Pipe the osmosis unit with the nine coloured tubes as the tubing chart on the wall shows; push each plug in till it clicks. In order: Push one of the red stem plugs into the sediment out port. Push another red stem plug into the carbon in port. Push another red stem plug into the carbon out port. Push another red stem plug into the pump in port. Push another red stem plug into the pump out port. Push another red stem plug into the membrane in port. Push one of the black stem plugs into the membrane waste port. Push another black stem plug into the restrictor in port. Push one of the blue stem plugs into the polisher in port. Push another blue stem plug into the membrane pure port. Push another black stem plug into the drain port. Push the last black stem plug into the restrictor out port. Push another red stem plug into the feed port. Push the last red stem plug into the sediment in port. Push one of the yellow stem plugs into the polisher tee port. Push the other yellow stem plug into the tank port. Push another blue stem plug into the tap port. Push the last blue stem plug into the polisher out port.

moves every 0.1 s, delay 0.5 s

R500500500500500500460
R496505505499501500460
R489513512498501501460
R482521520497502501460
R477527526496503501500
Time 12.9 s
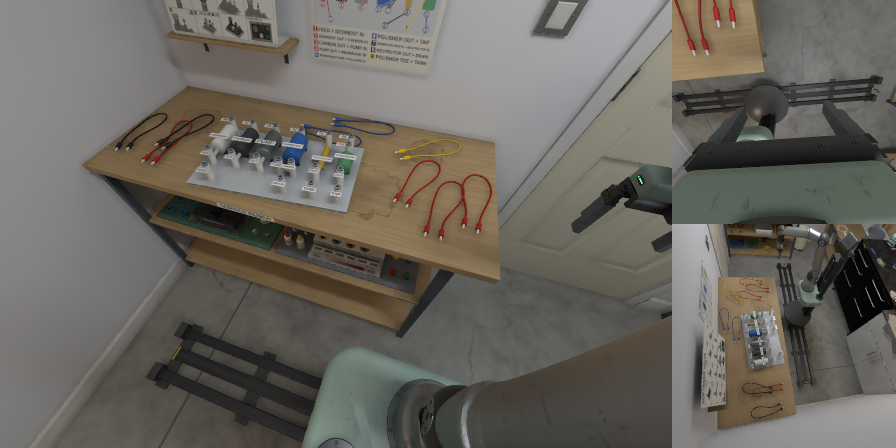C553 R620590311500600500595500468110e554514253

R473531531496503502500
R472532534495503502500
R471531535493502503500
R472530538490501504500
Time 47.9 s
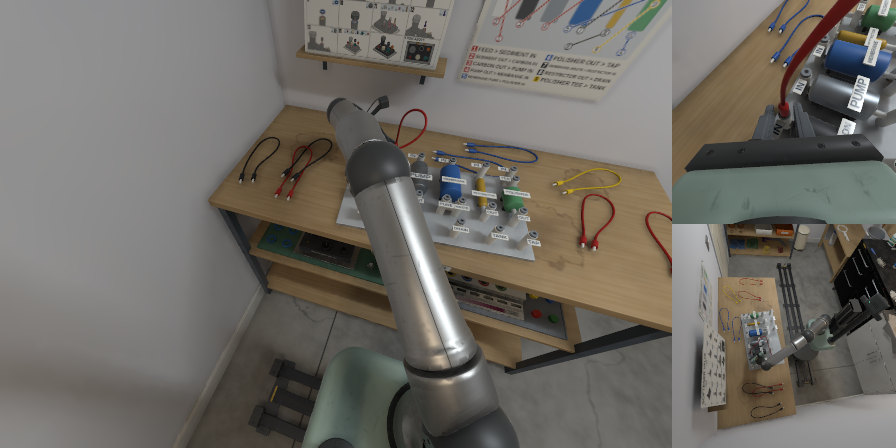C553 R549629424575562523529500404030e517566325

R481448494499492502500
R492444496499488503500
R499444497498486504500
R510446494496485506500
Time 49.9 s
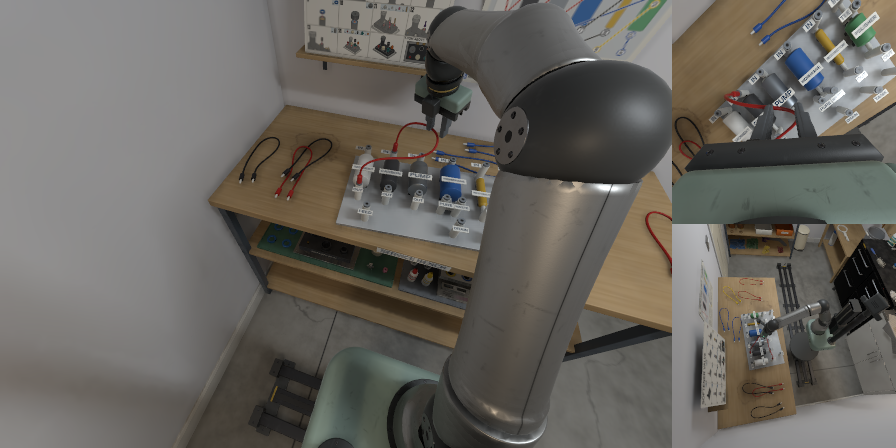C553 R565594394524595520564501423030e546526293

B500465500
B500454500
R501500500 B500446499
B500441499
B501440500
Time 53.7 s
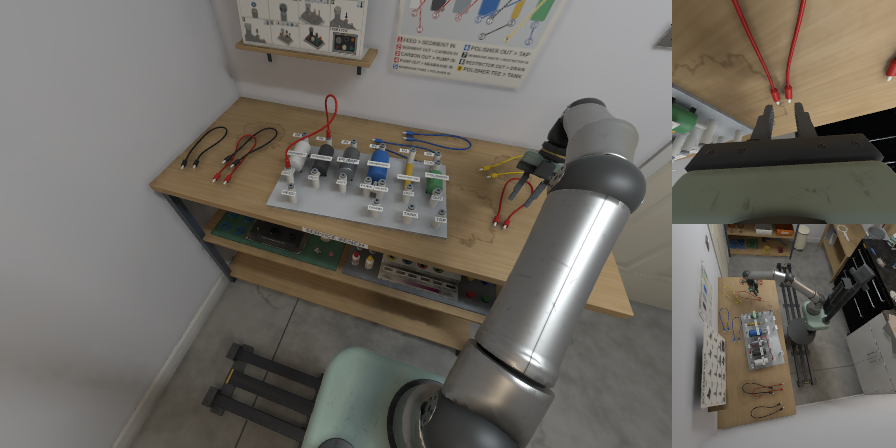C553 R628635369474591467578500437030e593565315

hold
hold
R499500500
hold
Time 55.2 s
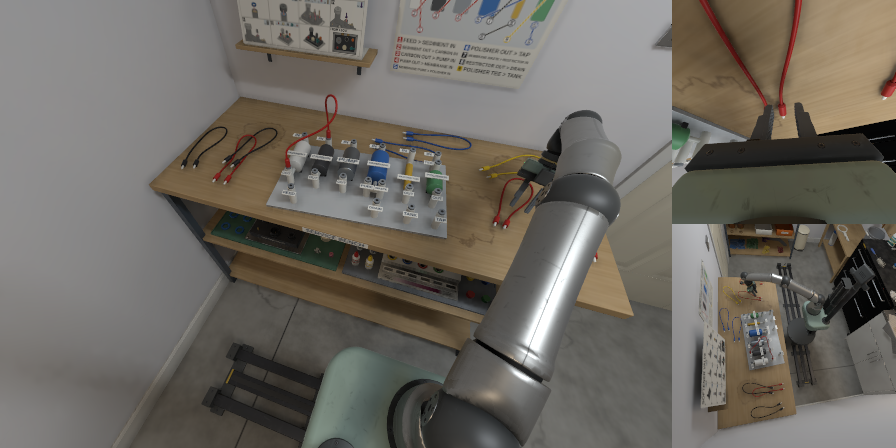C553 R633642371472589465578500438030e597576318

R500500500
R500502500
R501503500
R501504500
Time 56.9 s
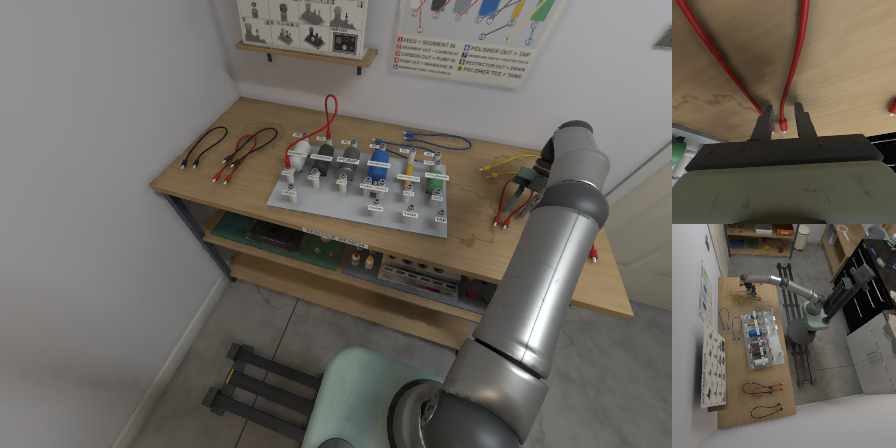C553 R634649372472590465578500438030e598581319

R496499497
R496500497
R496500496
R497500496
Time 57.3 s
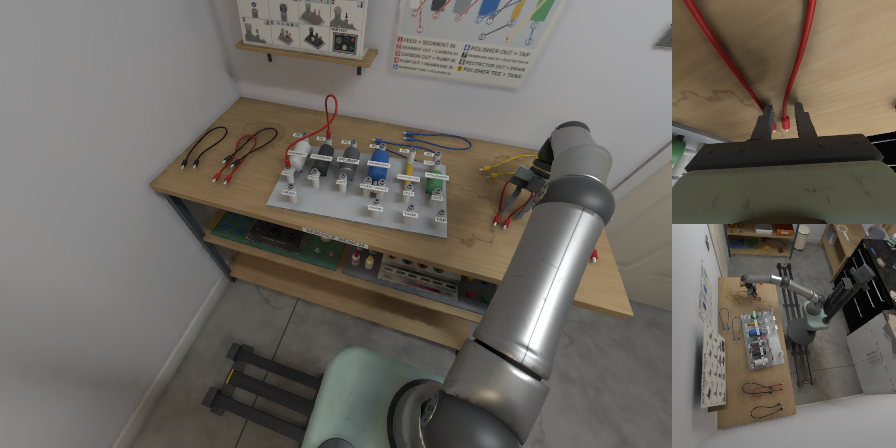C553 R631649371472590465578500438030e597578319

R497499496
R497500496
R497500496
R497500496
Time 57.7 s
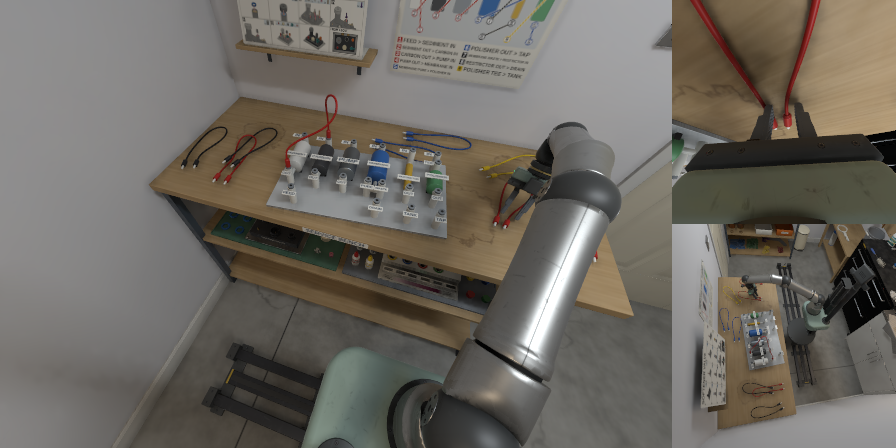C553 R629649370472590465578500438030e596574318

R497500496
R498500496
R498500496
R498500495
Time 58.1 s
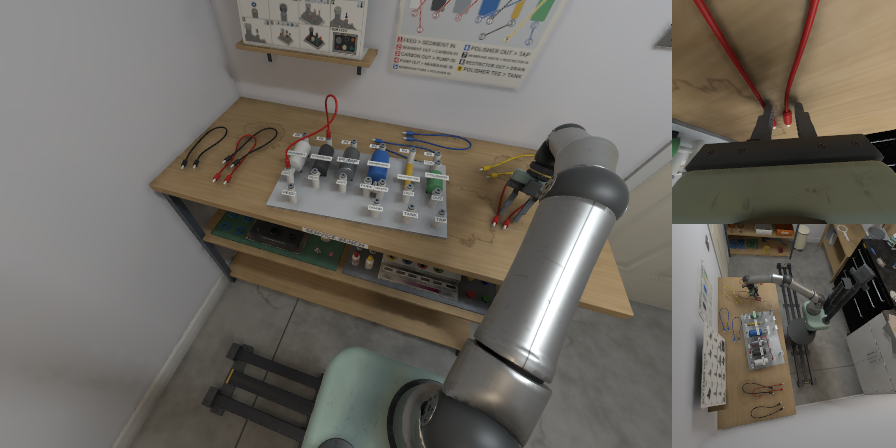C553 R628649368472590465578500438030e595571317

R497500495
R497500495
R497501496
R498501496
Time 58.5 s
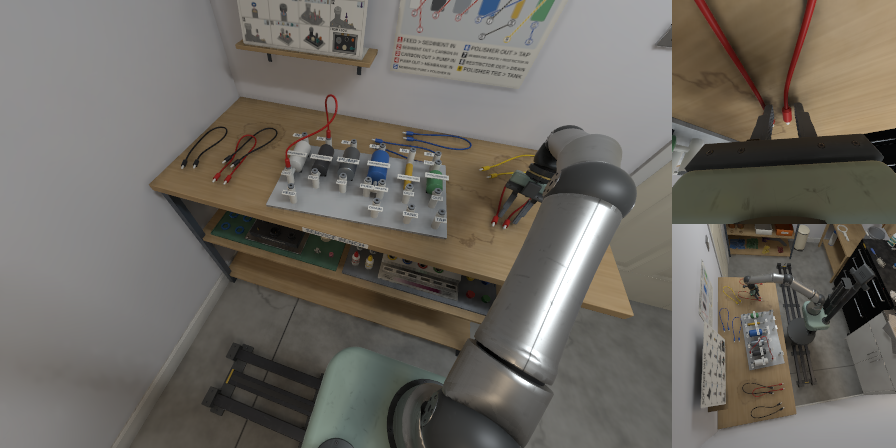C553 R627649366472590465578500438030e594568316

R498501497
hold
hold
hold
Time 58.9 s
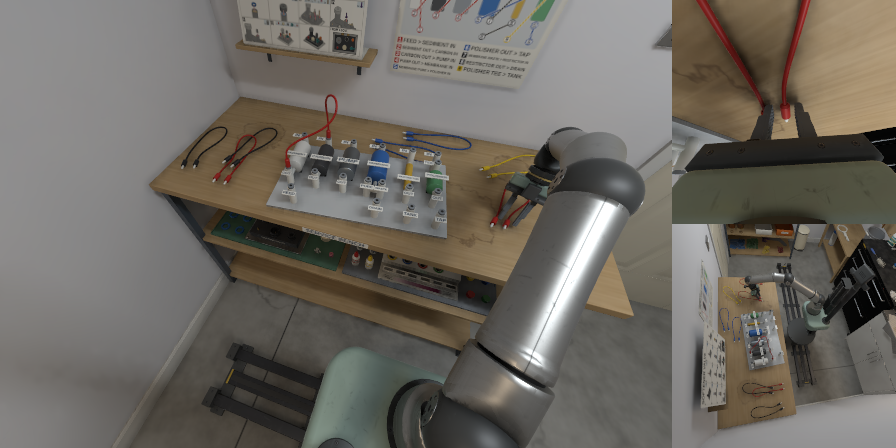C553 R626649364472590465578500438030e594565315

R500500500500500500470
hold
hold
hold
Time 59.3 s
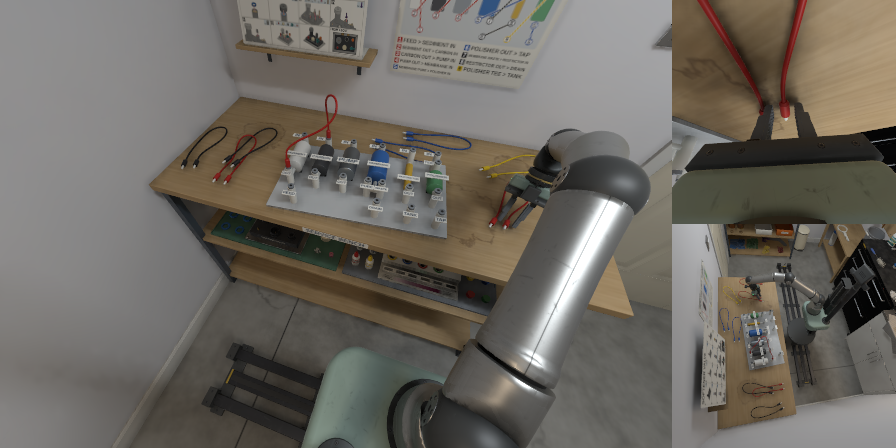C553 R625649363472590465578500438030e593564314

hold
hold
R502486502
R503471504
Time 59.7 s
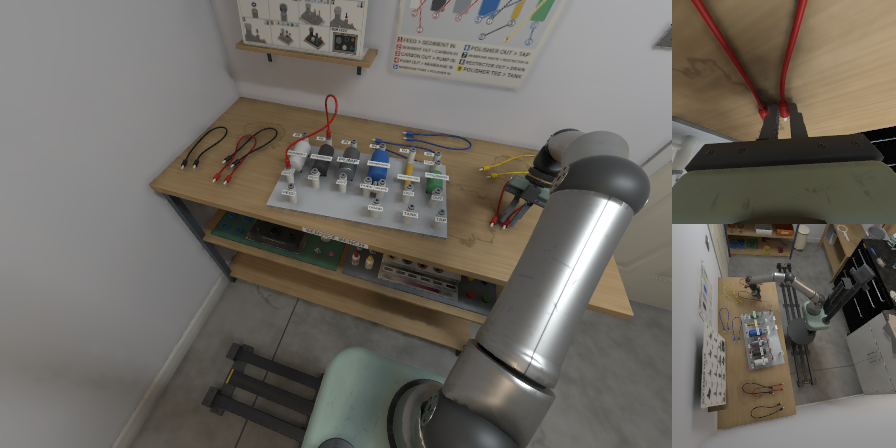C553 R625649363472590465578500438014e593564314

R502457503501500498500
R500449501503500497500
R496443499507500494500
R494442497510500492500
R492441496512500491500
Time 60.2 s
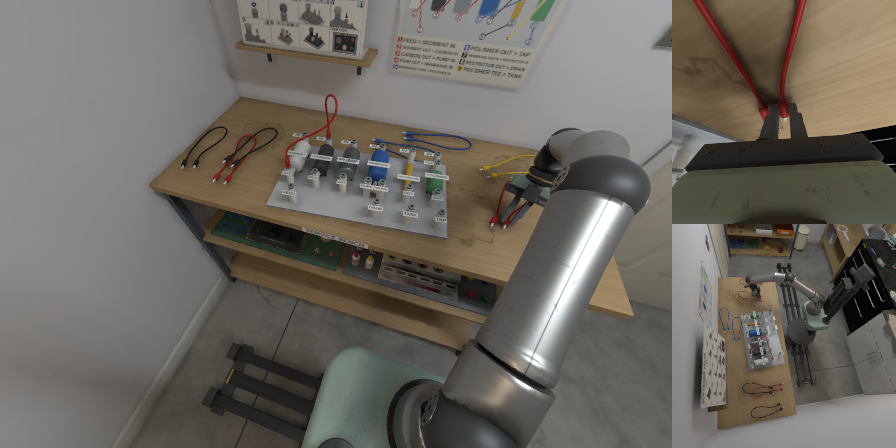C553 R625647363472590465578500438014e593563314

R492441496512500490500
R492441496513500489500
R491441495513500489500
R491441494513500489500
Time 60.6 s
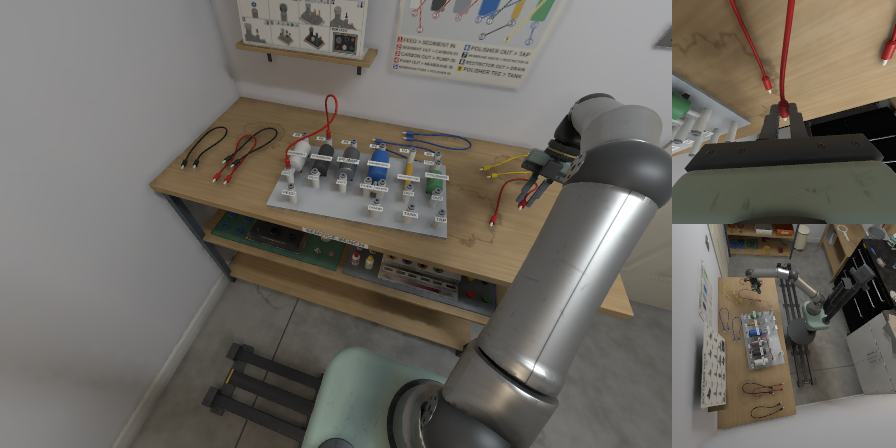C553 R625626364477593471578500438014e589552308

R490441495514500489500
R486442496514499489500
R483442496513498489500
R479443496512497490500
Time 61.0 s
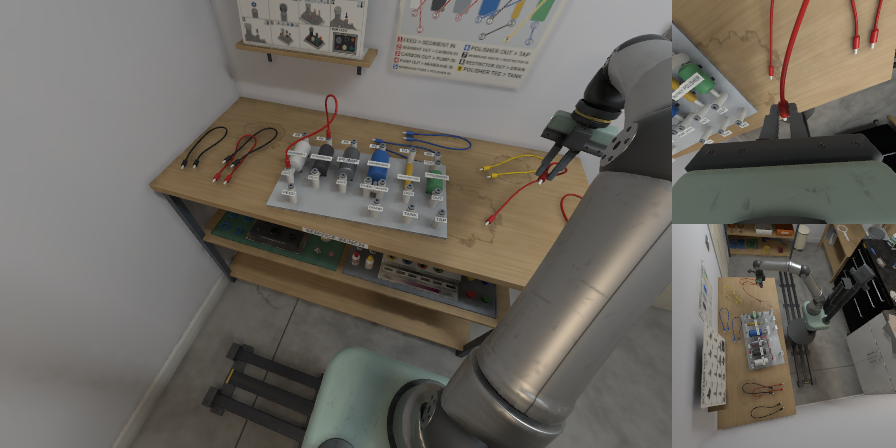C553 R622599362492599489578499438014e577533294

R476444497512495491500
R472446498512494491500
R469448498511492492500
R465451499510491494500
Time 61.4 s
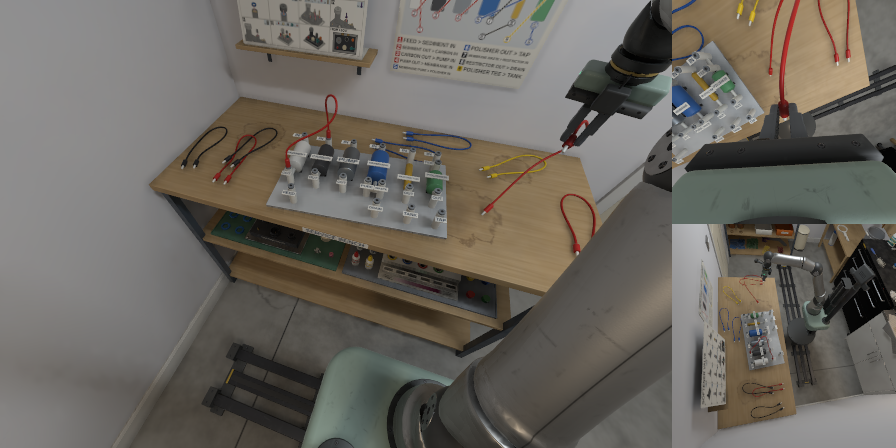C553 R617573360509599510578499438014e565521277

R461454500510490494500
R458457500509489495500
R455459500508487496500
R453462502507486497500
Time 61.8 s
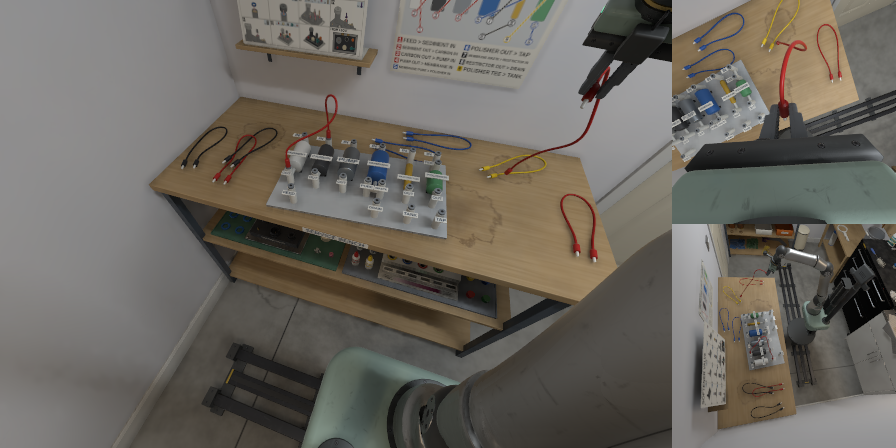C553 R606549359521593529582499443014e555516263

R450466502507485498500
R447473502507482498500
R444480502508479498500
R441491502508476500500
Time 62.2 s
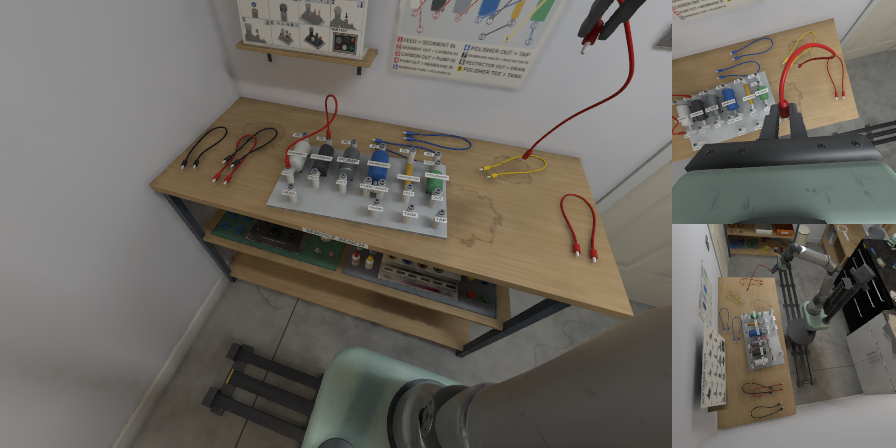C553 R589528358524586546590498456014e549514253

R441501502507474500500
R445512502507473501500
R448521502506472502500
R455527501505474502500
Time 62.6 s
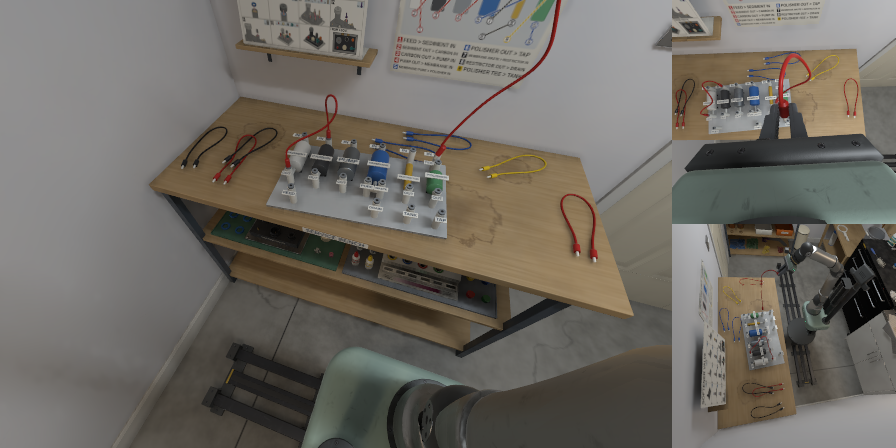C553 R567513359515579559598498479014e546514248

R462529501504477502500
R468529501503480502500
R474528501502482501500
R478525500502485501500
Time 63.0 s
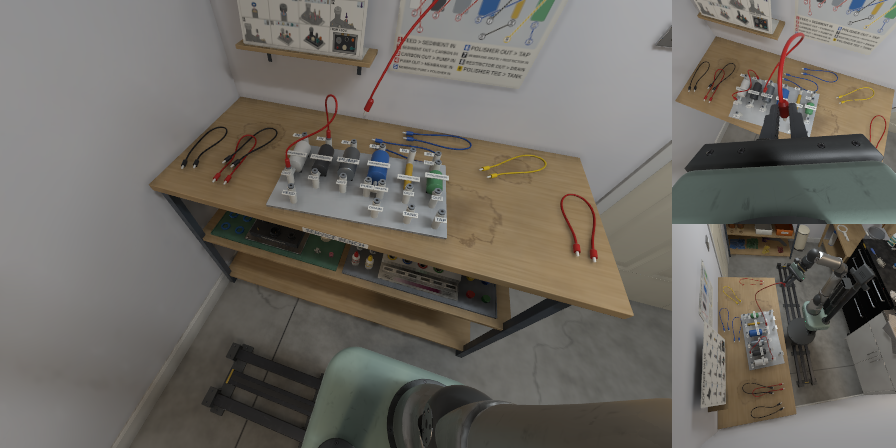C553 R542513360490572569599498517014e543514240

R483521500502488502500
R487518500501490501500
R490515501501492501500
R494508501
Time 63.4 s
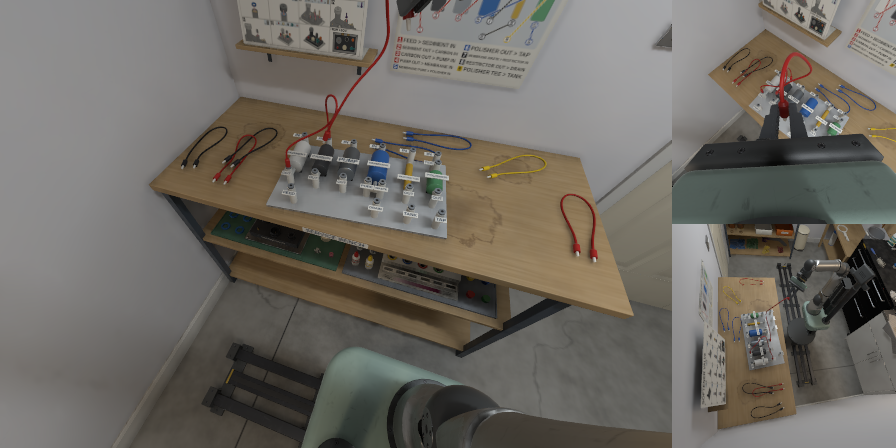C553 R524525360464567565587498550014e544514236

R498502500500499500500
hold
hold
hold
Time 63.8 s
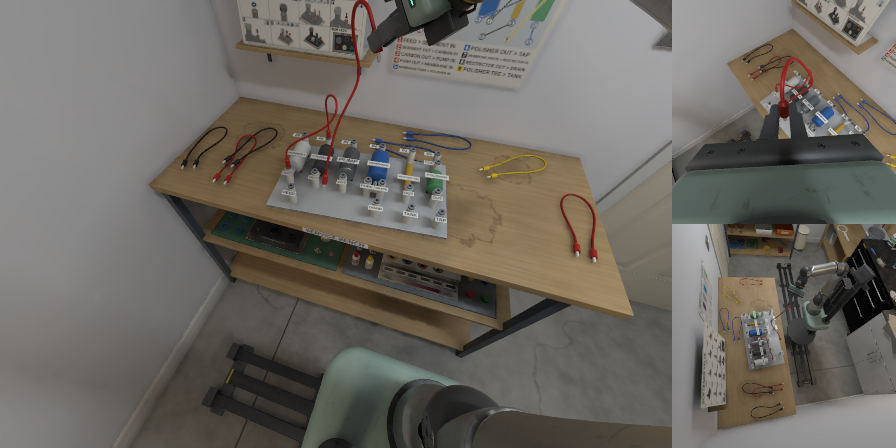C553 R516535360451565558575498566014e545514237

hold
hold
hold
hold
